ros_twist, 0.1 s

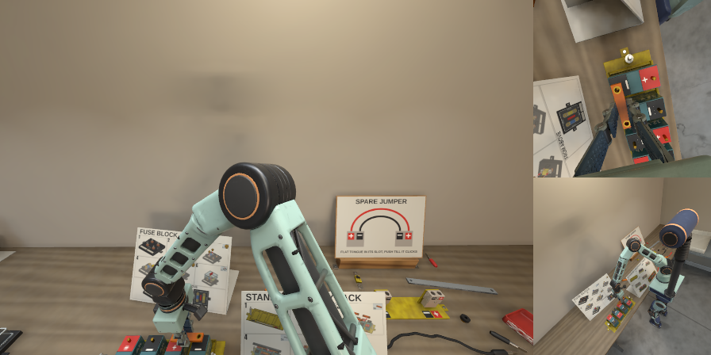R 289 382 118, 0 0 -100, -100 0 0, 19. Base. Camera 12 135 797, 90 0 -44, 0 -100 0

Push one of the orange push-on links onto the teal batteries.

twist: {linear: {x: 0.000, y: 0.001, z: -0.024}, angular: {x: 0.00, y: 0.00, z: 0.00}}
gripper: {position: 0.009}
cmd_vel: {linear: {x: 0.000, y: 0.000}, angular: {z: 0.00}}
